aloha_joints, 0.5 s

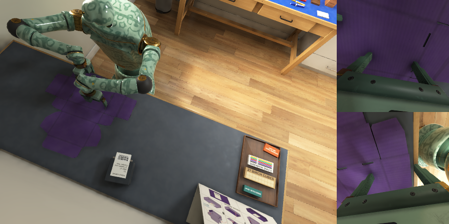R joints 133 29 -99 130 129 -94 34, 424 -78 819, 5 2 -100, -100 -6 -6, 110. L joints 127 20 -100 98 134 -100 110, 547 52 815, 1 0 -100, -6 100 0, 110. Torso joints 102. Base. Camera 848 529 1780, -39 -5 -92, -36 93 10
[2.221, 0.354, -1.744, 1.716, 2.333, -1.753, 1.925, 1.00, 2.321, 0.509, -1.732, 2.273, 2.259, -1.641, 0.587, 1.00, 0.102, 0.000, 0.000, 0.000]

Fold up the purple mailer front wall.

[2.206, 0.341, -1.754, 1.707, 2.312, -1.750, 1.919, 1.00, 2.294, 0.508, -1.742, 2.240, 2.234, -1.642, 0.559, 1.00, 0.101, 0.000, 0.000, 0.000]
